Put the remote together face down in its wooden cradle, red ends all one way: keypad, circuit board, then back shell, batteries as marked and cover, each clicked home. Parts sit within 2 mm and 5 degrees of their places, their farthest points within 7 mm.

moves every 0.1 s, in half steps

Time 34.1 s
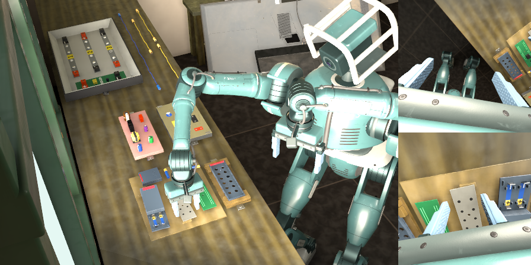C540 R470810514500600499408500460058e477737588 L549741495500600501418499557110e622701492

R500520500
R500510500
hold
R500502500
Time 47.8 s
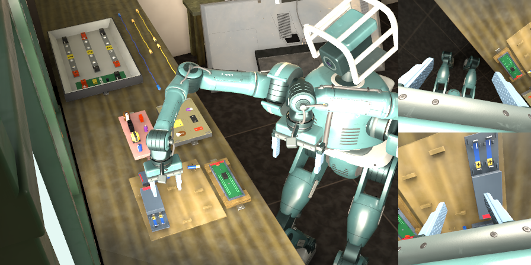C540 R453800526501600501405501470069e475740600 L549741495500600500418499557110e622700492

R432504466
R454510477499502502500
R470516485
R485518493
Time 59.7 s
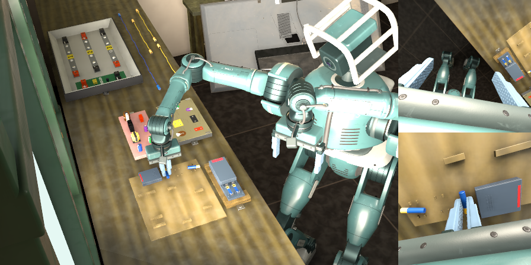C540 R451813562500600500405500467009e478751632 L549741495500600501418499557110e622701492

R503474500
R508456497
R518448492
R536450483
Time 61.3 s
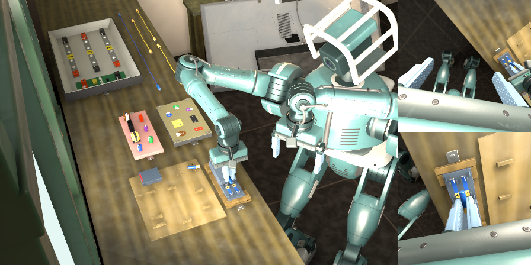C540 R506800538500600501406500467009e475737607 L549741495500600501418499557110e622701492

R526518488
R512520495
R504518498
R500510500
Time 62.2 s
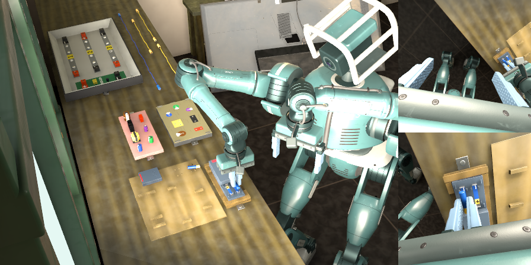C540 R510805537500600500406500466009e475738603 L549741495500600501418499557110e622701492

R498512499
R500514500
R500512500
R500514500
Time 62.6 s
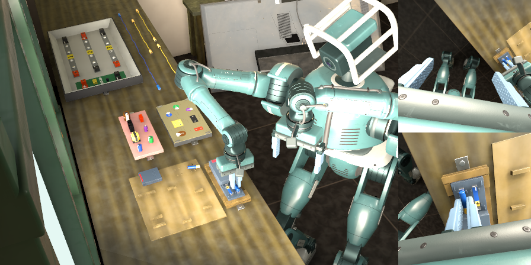C540 R510807537500600500406500466009e475739603 L549741495500600501418499557110e622701492

R500518500e500500497
R500522500
R500526500
R500524500
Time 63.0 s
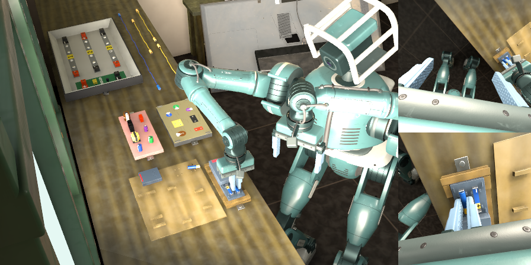C540 R510809537500600500406499466009e475739602 L549741495499600500418499557110e622701492

hold
hold
R500512500
R500506500
R500498500
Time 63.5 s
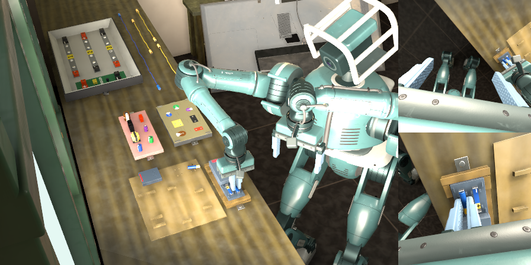C540 R510809537500600500406500466009e475739602 L549741495500600501418499557110e622701492

R500494500
R500492500
hold
R500498500
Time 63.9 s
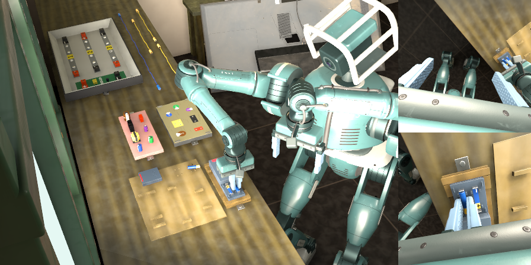C540 R510808537500600500406500466009e475739603 L549741495500600501418499557110e622701492

hold
hold
R500502500
R500504500
R500504500
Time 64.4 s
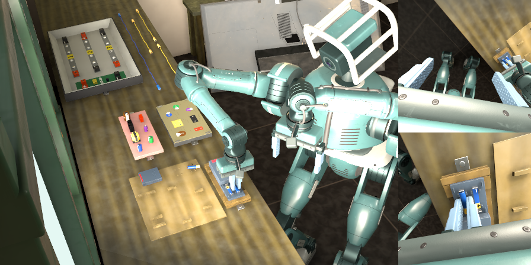C540 R510808537500600500406500466009e475739603 L549741495500600501418499557110e622701492

R500502500500500500510
R500502500500500500505
hold
hold
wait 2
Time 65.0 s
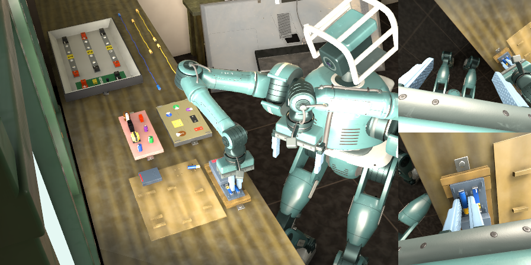C540 R510809537500600500406500466014e475739602 L549741495500600501418499557110e622701492

R502486501
R499472502500502500500
R491460508500514500500
R480458517500528500500
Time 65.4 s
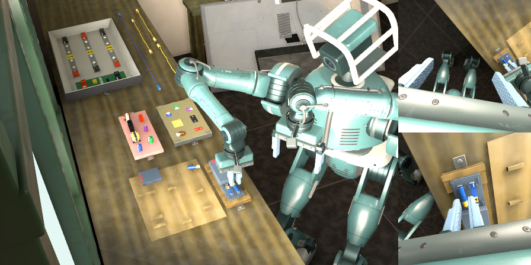C540 R509803538500600500404500472014e475738604 L549741495500600501418499557110e622701492

R462470536500556500500e503498558
R444486550500582500504e503512576
R431498562501602498500e506528592
R423502568501614498500
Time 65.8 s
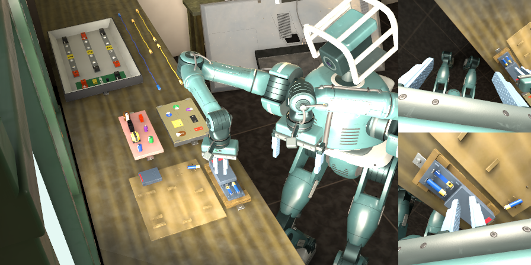C540 R496800548501600500405501532018e476741619 L549741495500600501418499557110e622700492

R419502573502620501500
R419500573502620501500
R424500567502612501500
R431502559500600500500
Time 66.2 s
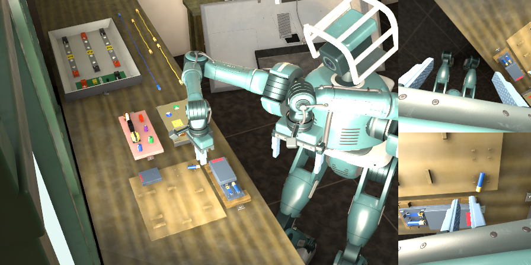C540 R480800563501600500460500592018e480751637 L549741495500600501418499557110e622701492

R448510545503574500500
R467518530503548500500
R484522513502524501500
R495520503
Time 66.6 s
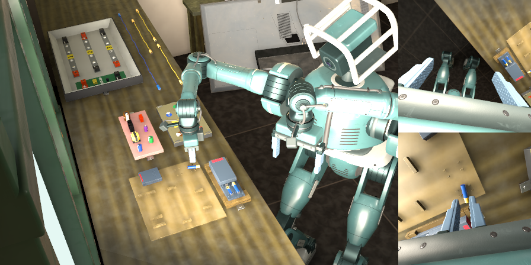C540 R474803568501600500490500600018e483756643 L549741495500600501418499557110e622701492

R500512500
hold
R500500500
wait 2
R501512498
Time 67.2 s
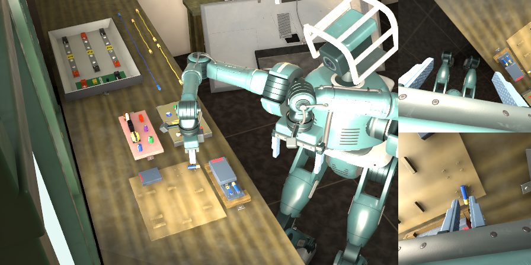C540 R474804568500600500490500599018e483756643 L549741495500600501418499557110e622701492

R503524500500498500500
R503532500
R503532500
R501526498
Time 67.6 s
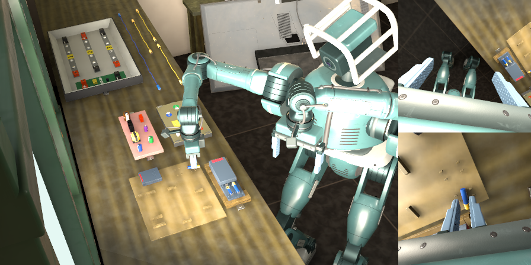C540 R474811568501600500489500599018e483757643 L549741495500600501418499557110e622701492

R500518500
R500510500
R500506500
hold
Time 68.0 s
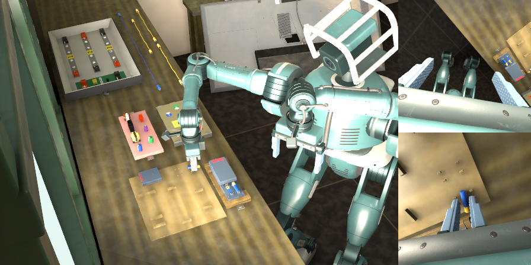C540 R474813568501600500489500599018e483757643 L549741495500600501418499557110e622701492

hold
R500500500500500500482
hold
hold
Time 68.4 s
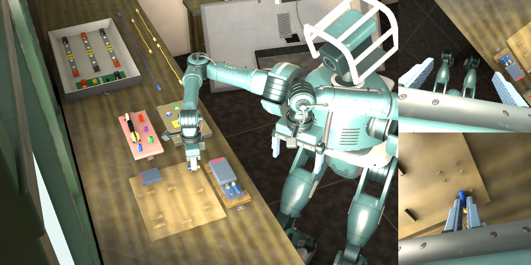C540 R474813568501600500489500599009e483757643 L549741495500600501418499557110e622701492

hold
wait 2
R500486500
R500470500500498500500
R507454492500486500500
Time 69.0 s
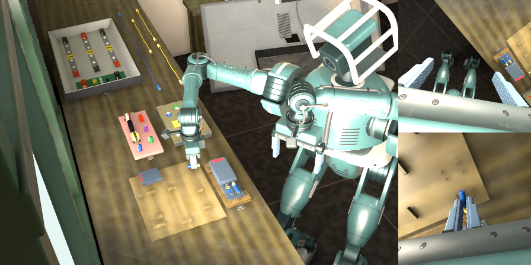C540 R474810568500600500488500599009e483757643 L549741495500600501418499557110e622701492

R517446480500470500500
R534452461500442500500
R547464445500416500500
R560480433500396500500e476450432
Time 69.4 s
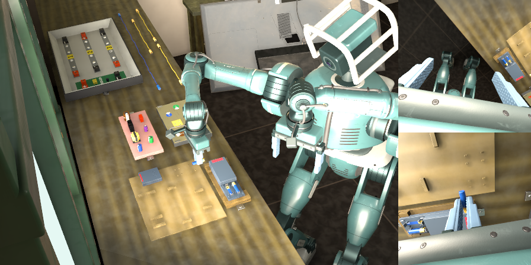C540 R481801561500600501452500588009e480752636 L549741495500600501418499557110e622701492

R565492427500386500500
R567498425498384499500
R568502424498382499500
R561502429498390499500
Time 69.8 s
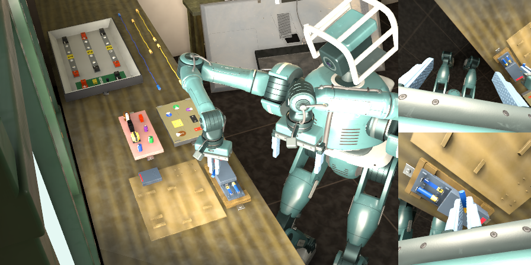C540 R495800545500600501403500523009e475742618 L549741495500600501418499557110e622701492

R555502436498402499500e497474418
R540508453498428499500
R526514472500454500500
R512518486500478500500
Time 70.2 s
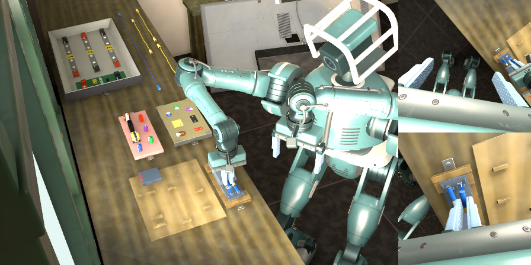C540 R504801535500600501405500469009e475739605 L549741495500600501418499557110e622700492

R504516495
R500512500
hold
R499500502500500500500
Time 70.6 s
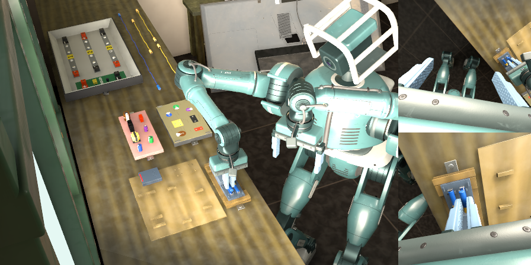C540 R505804535500600500406500466009e475740604 L549741495500600501418499557110e622700492

hold
R500500500
R500508500
R500514500
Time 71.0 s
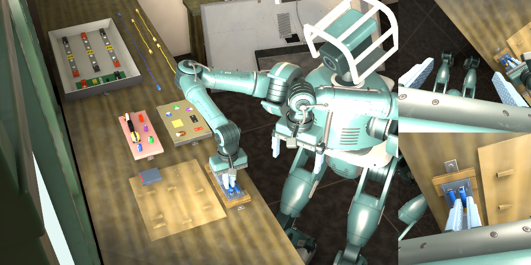C540 R505804535500600500406500466009e475740604 L549741495500600501418499557110e622700492

R500516500
R500512500
R500514500
R500518500
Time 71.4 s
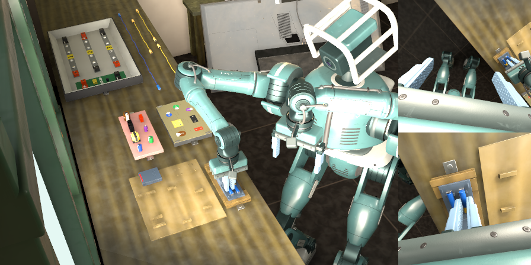C540 R505807535500600500406500466009e474741603 L549741495500600501418499557110e622700492

R500522500
R500526500
hold
R499520502
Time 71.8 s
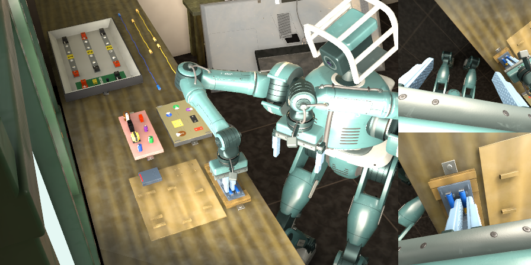C540 R505808535500600500406500466009e474742603 L549741495499600500418499557110e622700492

hold
hold
R500514500
R500506500
R500500500
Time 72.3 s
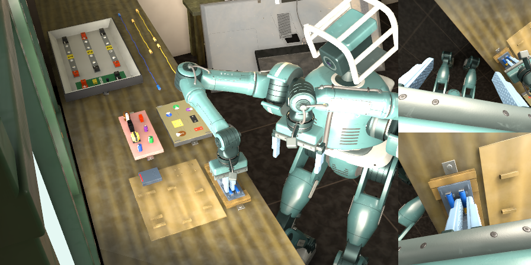C540 R505808535500600500406500466009e474742603 L549741495500600501418499557110e623700492

R500494500
hold
R500494500
hold
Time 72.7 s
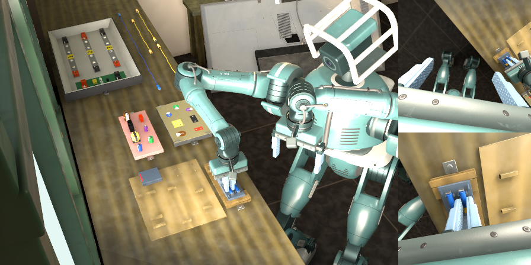C540 R505808535500600500406500466009e474742603 L549741495500600501418499557110e622700492

hold
R500502500
R500504500
R500504500
R500504500500500500510
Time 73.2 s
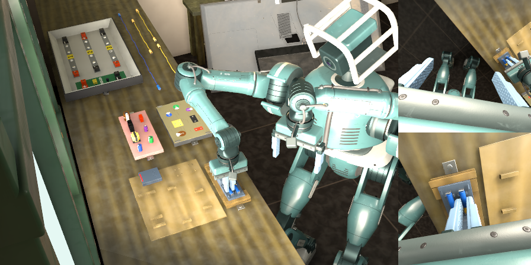C540 R505808535500600500406500466009e474742603 L549741495500600501418499557110e622700492

R500502500500500500505
hold
hold
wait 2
R499488502
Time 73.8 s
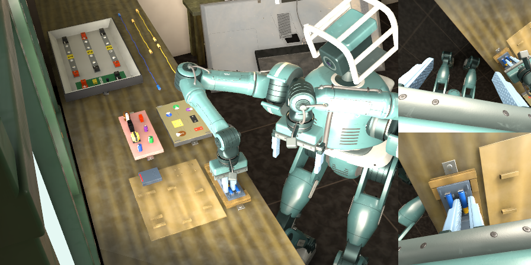C540 R505808535500600500406500466014e474742603 L549741495500600501418499557110e622700492

R499476502
R493464502500496500500
R483460504500490500500
R467470511500478500500e503494524
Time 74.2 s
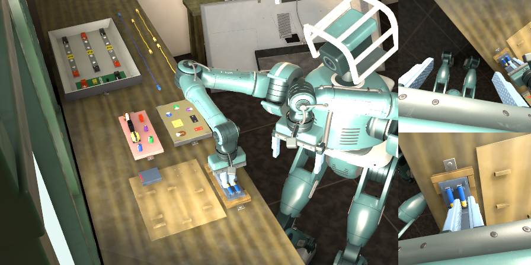C540 R503802535500600500407500463014e475740605 L549741495500600501418499557110e622700492

R450486518500468500540e501504535
R431496525500454500540e501514545
R416500531500442500540
R402500534502434501540
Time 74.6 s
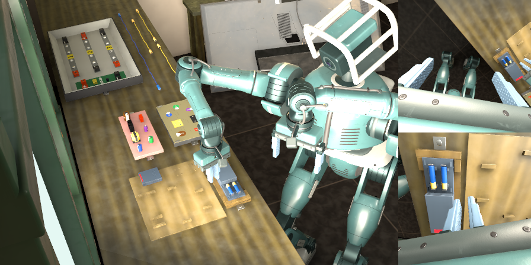C540 R490800540500600500423500436014e475743614 L549741495500600501418499557110e622701492

R395502536500430503540
R397500538499428502540
R397502538500428500540
R397500538502428501540
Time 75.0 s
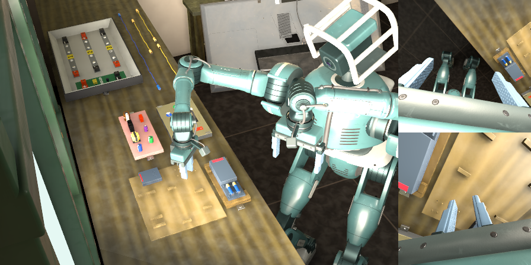C540 R468800547500600499464500407034e476748623 L549741495500600501418499557110e622701492

R398500536500430503535
R398500536499430502500e504498511
R406502533500436500500e502494501
R420500529502444501500e500500497
